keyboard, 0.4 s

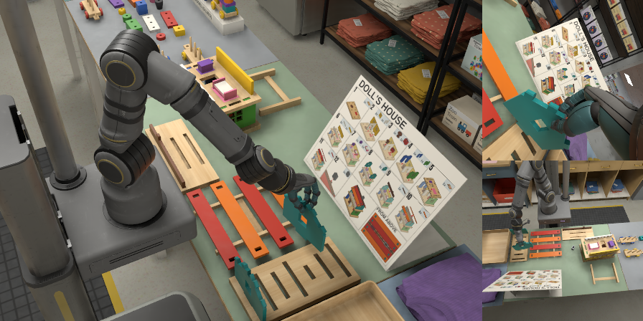R 147 928 799, 21 96 -15, 81 -9 58, 5, tips 13 29 105, 20 47 106, 6 47 106. Base. Camera 1103, 0 70 71, 100 0 0

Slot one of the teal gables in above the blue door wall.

> a26 r23 w106 q12 x5
